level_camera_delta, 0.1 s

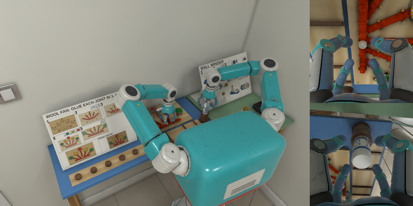R 332 910 1044, 0 100 0, -18 0 -98, 63, tips 0 -39 124, 37 0 124, 0 37 124, -37 0 124. L 94 964 975, 1 100 0, -97 1 26, 43, tips 0 29 123, 28 0 124, 0 -28 123, -28 0 124. Base. Camera 1834, 2 65 76, 100 -2 0

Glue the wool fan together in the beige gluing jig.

R500469500500500500538t500482499i520500499m500520499r481500499 L488477468500500500507t500503500i504500500m500496500r496500500 B500500500
